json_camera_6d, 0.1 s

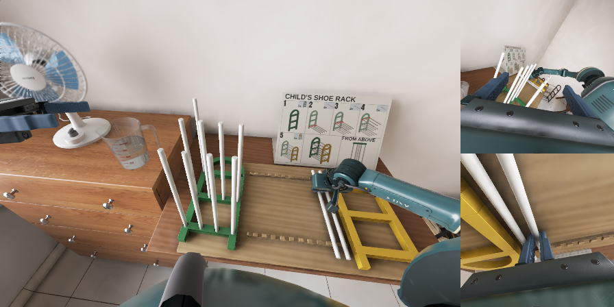R 328 133 677, 5 39 92, -99 -7 9, 11. L -301 -75 338, 97 -11 23, 25 41 -88, 110. Base. Camera 582, 0 -74 -67
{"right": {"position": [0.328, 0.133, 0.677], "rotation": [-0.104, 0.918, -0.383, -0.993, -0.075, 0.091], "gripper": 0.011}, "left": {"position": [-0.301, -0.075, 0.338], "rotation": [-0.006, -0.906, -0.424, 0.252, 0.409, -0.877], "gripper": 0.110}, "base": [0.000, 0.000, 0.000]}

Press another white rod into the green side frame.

{"right": {"position": [0.328, 0.133, 0.677], "rotation": [-0.105, 0.918, -0.383, -0.993, -0.076, 0.091], "gripper": 0.000}, "left": {"position": [-0.301, -0.075, 0.338], "rotation": [-0.006, -0.906, -0.424, 0.252, 0.409, -0.877], "gripper": 0.110}, "base": [0.000, 0.000, 0.000]}
